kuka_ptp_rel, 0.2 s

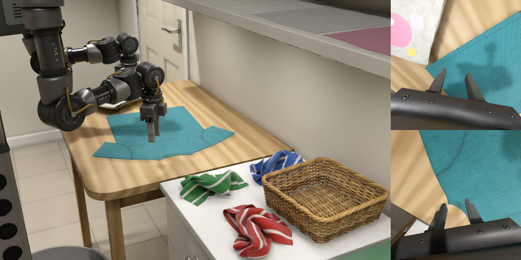R joints -5 5 -16 108 17 -102 43, 370 -220 76, 0 0 -100, 69 72 0, 42. L joints 10 0 -26 95 19 -104 40, 449 139 98, 0 0 -100, 55 -84 0, 45. Torso joints 945. Camera -199 -1454 691, 46 79 -40, 86 -52 -2

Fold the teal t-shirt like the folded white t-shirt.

R: PTP_REL {A1 -1.88, A2 1.64, A3 -4.70, A4 1.83, A5 2.50, A6 0.73, A7 10.27}
L: PTP_REL {A1 -1.51, A2 1.05, A3 -0.78, A4 1.27, A5 2.24, A6 0.46, A7 4.34}
